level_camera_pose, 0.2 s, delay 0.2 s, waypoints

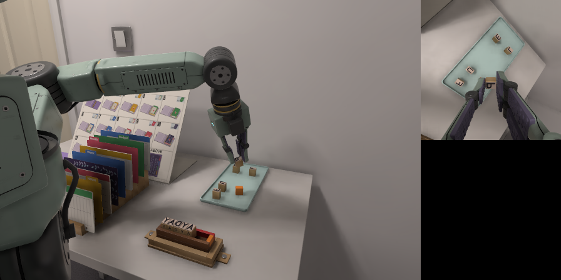R 69 266 647, 20 92 34, 92 -30 26, 20. Base. Camera 387, 0 33 94, 100 0 0
R517567412520592534592470526020 B500500500

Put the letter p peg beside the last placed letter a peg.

R512563398533580550593480470018 B499500500
